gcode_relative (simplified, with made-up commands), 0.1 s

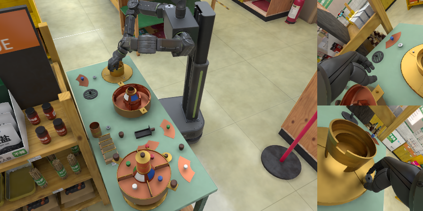R 481 -139 31, 1 -1 -100, 98 18 1, 11, tips 9 23 105, 16 54 106, 5 38 58, -8 34 52, -18 35 47. L 507 120 174, 0 0 -100, -98 -20 0, 16, tips 13 -25 105, 20 -54 105, 5 -53 105, -9 -34 56, -18 -33 50. Base. Camera 453 1388 1170, -13 -66 -74, -98 18 1

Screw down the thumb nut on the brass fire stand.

T1 G91 G1 X0.0 Y0.0 Z0.0 A0.0 B0.0 C0.0 S0.0
T1 M100 (thumb) -0.6 -5.2 1.6
T1 M100 (index) -1.7 5.6 1.6
T2 G91 G1 X0.0 Y0.0 Z0.0 A0.0 B0.0 C0.0 S16.0
